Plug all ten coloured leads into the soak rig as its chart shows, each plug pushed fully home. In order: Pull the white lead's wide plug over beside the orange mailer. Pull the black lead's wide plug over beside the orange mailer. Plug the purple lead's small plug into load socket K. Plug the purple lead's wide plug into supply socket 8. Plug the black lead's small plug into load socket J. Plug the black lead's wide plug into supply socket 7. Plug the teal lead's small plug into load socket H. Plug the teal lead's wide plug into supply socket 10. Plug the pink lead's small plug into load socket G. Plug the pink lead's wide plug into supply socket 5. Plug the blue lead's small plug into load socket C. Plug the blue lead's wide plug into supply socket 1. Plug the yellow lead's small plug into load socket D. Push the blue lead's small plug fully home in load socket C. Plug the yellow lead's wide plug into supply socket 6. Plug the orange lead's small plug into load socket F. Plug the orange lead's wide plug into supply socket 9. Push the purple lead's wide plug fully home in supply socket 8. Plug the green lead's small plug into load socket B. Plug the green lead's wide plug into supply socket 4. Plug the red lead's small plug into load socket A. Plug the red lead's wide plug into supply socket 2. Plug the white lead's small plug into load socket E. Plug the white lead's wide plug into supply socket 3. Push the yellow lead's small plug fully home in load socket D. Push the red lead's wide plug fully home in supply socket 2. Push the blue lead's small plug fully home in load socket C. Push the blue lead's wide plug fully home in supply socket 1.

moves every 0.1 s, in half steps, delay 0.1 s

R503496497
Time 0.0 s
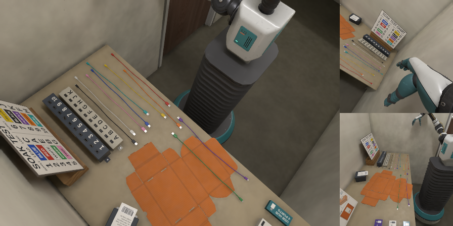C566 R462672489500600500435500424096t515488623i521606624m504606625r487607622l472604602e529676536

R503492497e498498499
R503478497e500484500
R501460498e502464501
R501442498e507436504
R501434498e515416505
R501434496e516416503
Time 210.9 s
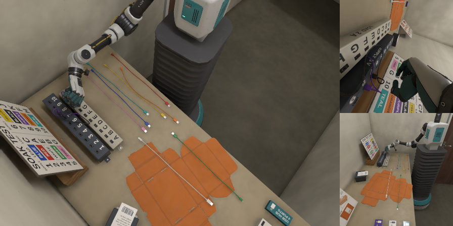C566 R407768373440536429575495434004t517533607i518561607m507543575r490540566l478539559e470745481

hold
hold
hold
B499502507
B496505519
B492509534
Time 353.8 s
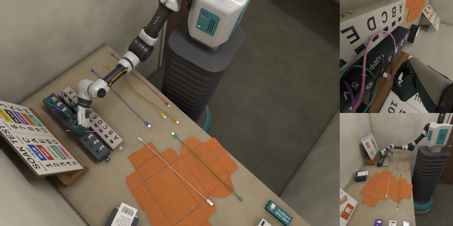C566 R413780345424543452560518422000t517538606i519552608m506544565r490543558l478541552e491742441

R509498515478490505500
R504500515483488494500t501505497i501495497
R502500514485484484500t501506497m500501499r500500499l500500499
R502502514486484483500t501507496i501494496
R500502515488486483500t502508496i501493495m500501498
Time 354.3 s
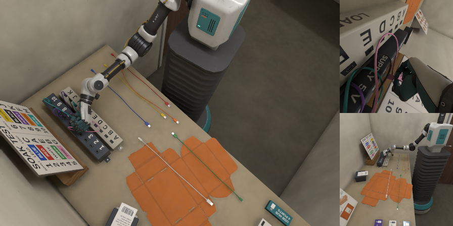C566 R414780347427532439566507425000t517538606i520552608m506544565r490543557l478541552e488743449

R499502513489488486500i501492495
R499502508493492490500t502509495i501491494r500501499l500501499
hold
hold
hold
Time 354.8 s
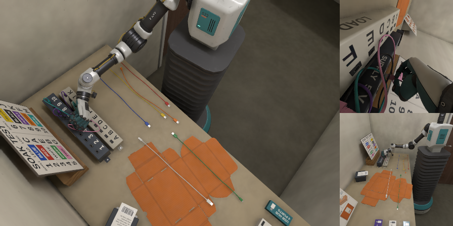C566 R414780349435533431571495430000t516538606i519552608m506545563r490543556l478542551e482740452

R504508502t503510494i502490493
R503514503t503512494i502489493
R505520504t503512493
R504520506
R504524506i502488492
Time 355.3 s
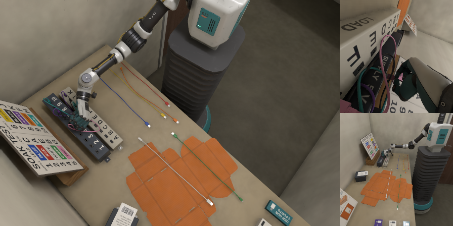C566 R414781349435533431571495430000t516539606i519552608m506545563r490543556l478542551e482740451

R504528506
R504530506
R504526506
hold
hold
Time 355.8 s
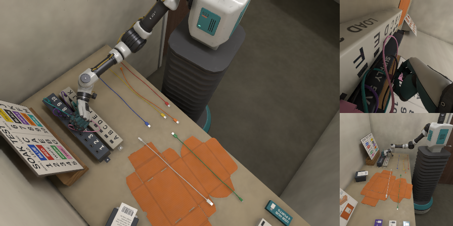C566 R414782349435532431572494430000t516538606i520552608m506545563r490543556l478542551e481739450

hold
R504520506503500499500
R504512506500500500500
R505506504499500502500
R505500504
R505498504t502508495i501493494m500499503r500499502l501499502
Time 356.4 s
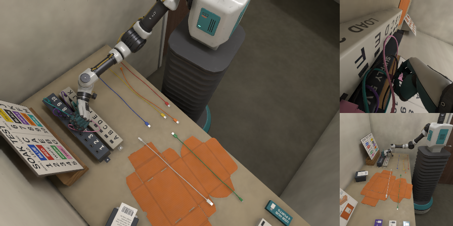C566 R414782349435531431572494430000t516538606i520552608m506545563r490543556l478542551e481739451

Rt501500499i499502498m500498507r500499503l500499503
Rt501495500i499508499m500500508r500497508l501498507
Rt501494501i499509500m500500506r500498505l500498504
R504496500t501494501i499508501m500501504r500499503l500499503
Rt501496501i499503501r500500502l500500502
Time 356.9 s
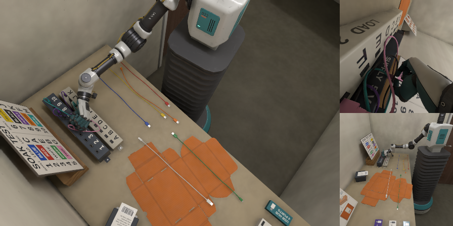C566 R414782350435531431572494430003t517535606i518560607m506544571r490540563l478540557e482740452

Rt501497500m500500502
R502496501i500499500r500500502
R506492505r500500502l501500501
R511484509t500500501m500499501
R520474520t500501500
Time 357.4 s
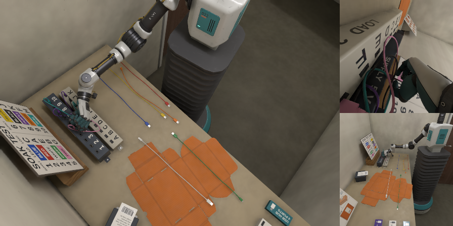C566 R414782350435531431572495430007t518531606i518561608m507544573r490540565l479540559e482740452

R527466528l500499501
R532452532500500500500
R533442530501500498500t500501500
R539440524507496494500
R549450518514492489500
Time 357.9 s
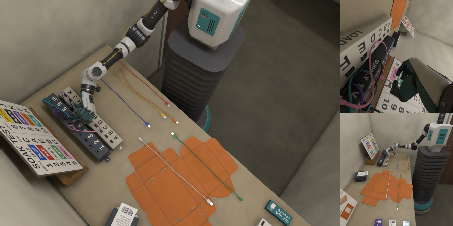C566 R420772356435533431572494430005t518532606i518561608m507543574r490540566l479539560e486745463

R555468514523490484500
R551484514529494480500
R546498519531498479500
R543510522531502479500
R547532523524504485500
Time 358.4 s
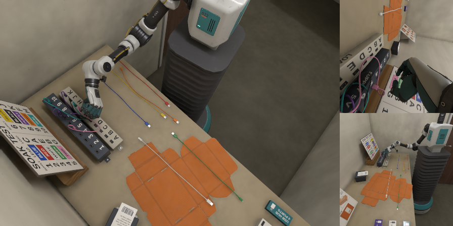C566 R432769360445554437574498433005t518533607i518561608m507543574r490540566l479539560e489747467

R548548520518504490500
R548556515509504495500
R540548509
R524530504
hold
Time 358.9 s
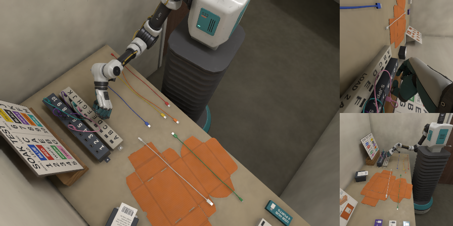C566 R441780364447564444572500431005t518533607i518561608m507543574r490540566l479539560e497751467

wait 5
R502498501
hold
hold
R499526493502500501500
R496554485
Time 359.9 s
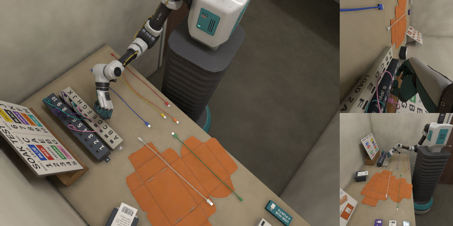C566 R442781365447564444572500431005t518533607i518561608m507543574r490540566l479539560e499751468

R494570480503500499500
R493562481
R493546486
R493530490
R490514489
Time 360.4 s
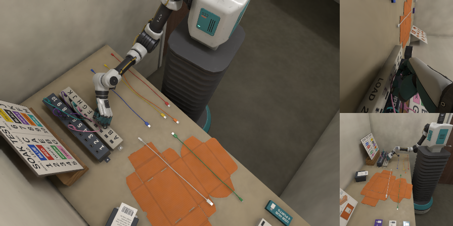C566 R440795361447565445572500431005t518533607i518561608m507543574r490540566l479539560e499751461

R487504485
R481498478
R478496475
R478496475
R480498476
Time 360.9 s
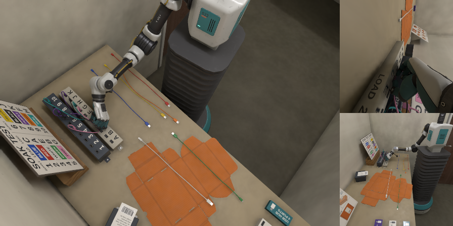C566 R435797357447565445572500431004t518533606i518561608m507543574r490540566l479539560e496749455

R483496479
R487496485
R494496493
hold
R508490506
